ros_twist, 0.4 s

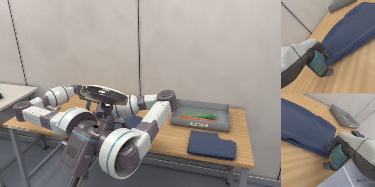R 457 225 831, 0 -1 -100, 94 -34 0, 52, tips 21 22 153, 30 94 154, 6 94 154. L 565 634 836, 0 0 -100, -94 35 0, 52, tips 21 -22 153, 30 -94 154, 6 -94 154. Base. Camera -570 -907 1799, 69 61 -40, 66 -75 -2

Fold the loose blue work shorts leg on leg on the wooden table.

right_twist: {linear: {x: -0.043, y: 0.015, z: -0.006}, angular: {x: 0.00, y: 0.00, z: 0.00}}
right_gripper: {position: 0.052}
right_thumb: {thumb_x: 0.000, thumb_y: 0.000, thumb_z: 0.000}
right_index: {index_x: 0.000, index_y: 0.000, index_z: 0.000}
right_middle: {middle_x: 0.000, middle_y: 0.000, middle_z: 0.000}
left_twist: {linear: {x: -0.039, y: 0.016, z: 0.007}, angular: {x: 0.00, y: 0.00, z: 0.00}}
left_gripper: {position: 0.052}
left_thumb: {thumb_x: 0.000, thumb_y: 0.000, thumb_z: 0.000}
left_index: {index_x: 0.000, index_y: 0.000, index_z: 0.000}
left_middle: {middle_x: 0.000, middle_y: 0.000, middle_z: 0.000}
cmd_vel: {linear: {x: 0.000, y: 0.000}, angular: {z: 0.000}}
